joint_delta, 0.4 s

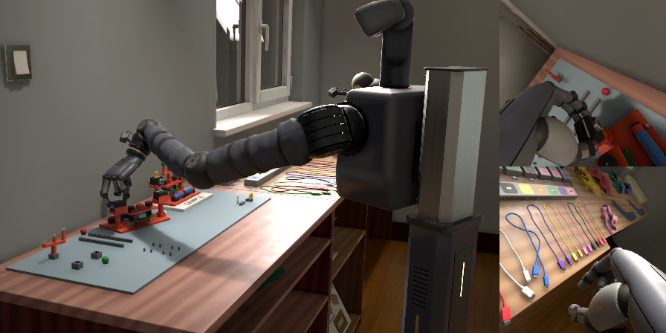R joints 64 66 -45 93 47 -92 49, 570 -500 211, -4 -8 -100, 81 -59 1, 13, tips 15 27 124, 15 66 126, 7 44 74, -10 40 66, -22 39 60. L joints 64 23 -35 50 4 -110 92, 656 416 91, -3 1 -100, 8 -100 -1, 27, tips 15 -25 124, 24 -68 125, 7 -67 125, -10 -43 56, -22 -41 51. Torso joints 609. Base. Camera -817 1217 551, 73 -65 -21, -66 -75 2

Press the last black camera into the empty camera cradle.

R505490497492494496497499t500500500i500500500m500500500r500500500l500500500 L493489499462499533507485t503469489i498514495m499517493r500500500l500500500 T499 B500500500
